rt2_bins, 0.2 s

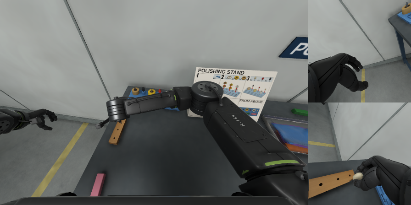R 421 182 109, 0 0 -100, 87 50 0, 12, tips 13 27 104, 20 52 105, 5 52 105, -8 35 47, -18 35 43. L 373 471 142, 0 0 -100, -95 -31 0, 35, tips 12 -15 104, 20 -63 105, 5 -63 105, -8 -34 56, -18 -33 50. Base. Head 0 48. Camera 131 3 558, 67 0 -74, 0 -100 0

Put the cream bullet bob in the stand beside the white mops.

0 143 104 132 128 129 111 255 128 128 128 128 128 128 128 128 128 127 129 127 128 128 128 128 128 128 128 128 128 144 128 128 128 128 128 128 128 128 128 128 128 128 128 128 128 128 128 128 128 128
